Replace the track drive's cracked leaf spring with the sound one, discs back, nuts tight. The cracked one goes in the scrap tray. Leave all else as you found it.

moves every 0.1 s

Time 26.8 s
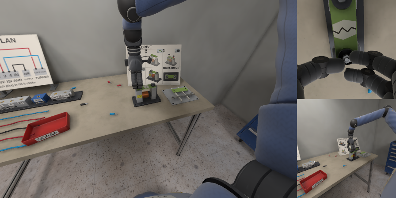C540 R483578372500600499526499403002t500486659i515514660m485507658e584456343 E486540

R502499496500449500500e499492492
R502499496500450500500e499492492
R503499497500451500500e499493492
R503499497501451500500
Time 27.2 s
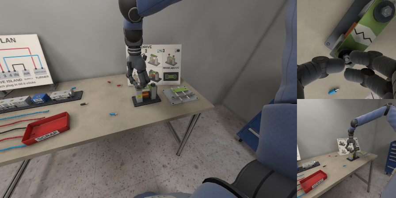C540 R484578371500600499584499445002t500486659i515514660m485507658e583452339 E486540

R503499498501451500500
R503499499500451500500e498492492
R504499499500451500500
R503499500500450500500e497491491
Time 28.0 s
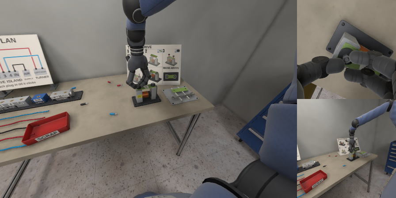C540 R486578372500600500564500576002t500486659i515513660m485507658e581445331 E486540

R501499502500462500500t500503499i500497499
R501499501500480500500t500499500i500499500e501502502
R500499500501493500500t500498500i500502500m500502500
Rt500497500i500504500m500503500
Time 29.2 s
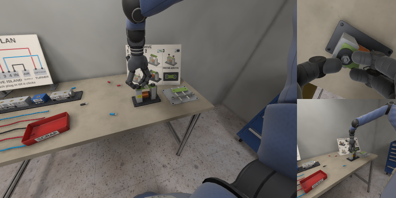C540 R486578371500600500578500562012t500482659i515517660m485516660e585452337 E486540

R496498496499549500500e501509509
R496499498499549500500e501510510
R496499499500549500500e502511511
R496499499500550500500e501511511
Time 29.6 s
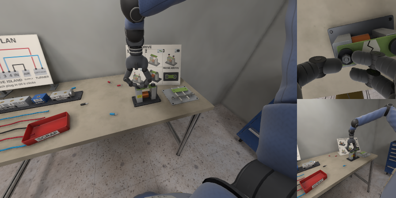C540 R485578371500600499600500495012t500482659i515517660m485516660e586455341 E486540

R496499499500550500500e501511510
R497499500500549500500e501511510
R497499500500549500500
R497499501500549500500e501511510
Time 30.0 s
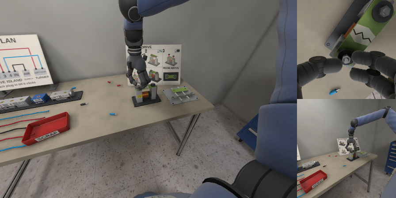C540 R483578371500600500571500430012t500482659i515517660m485516660e586459345 E486540

R497499501500549499500
R497499501500549500500e500510509
R498499501500548500500
R499499502500546500500e501504503
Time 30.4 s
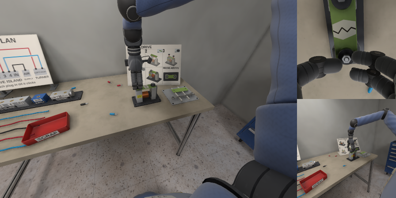C540 R483578372500600500508500400012t500482659i515517660m485516660e587463348 E486540

R500499502500547500500e500502501
R500498502500549500500
R501499502500551500500e504510508
R502500502499552500500
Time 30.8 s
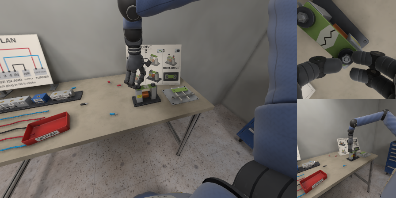C540 R483578374500600500441500419012t500482659i515517660m485516660e587465350 E486540

R501499501500551500500e505510507
R502499500500550500500
R502498499500550500500e504509506
R502499499500550500500
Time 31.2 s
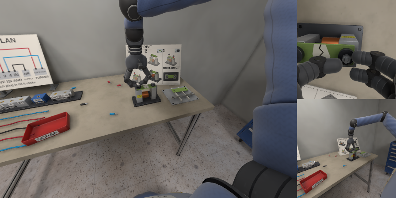C540 R484578374500600499402500480012t500482659i515517660m485516660e589468352 E486540

R502499499500549500500e504509505
R502499499500549500500
R503498498500549500500e505509505
R502499497500548500500t500503500i500497500m500498500
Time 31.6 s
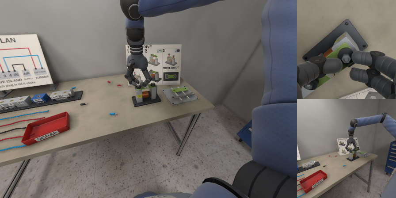C540 R485578374500600500413500550012t500482659i515517660m485516660e591472354 E486540

R501499497500535500500t500505500i500495500m500495500e503503501
R500499498500518500500t500505500i500495500e500496497
Rt500501500i500495500m500495500
R499498499500501500500t500499500i500500499m500495500
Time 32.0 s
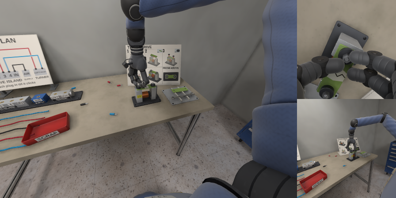C540 R486578374500600500435500576005t500485659i515513661m485511660e591471354 E486540

Rt500500499i500498499m500500499
Rt500503498i500497498m500500499
R499499498500498500500t500505497i500495498m500499498
R498499499500483500500t500506497m500497499e499498498
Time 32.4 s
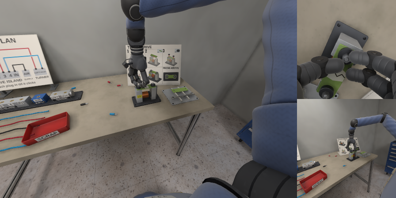C540 R486578374500600500434500575004t500485659i515513660m485510659e591471354 E486540

R497499500500465500500i500494497
R497499500500454500500e496494496
R496499500500451500500
R496499499501450500500e495493496
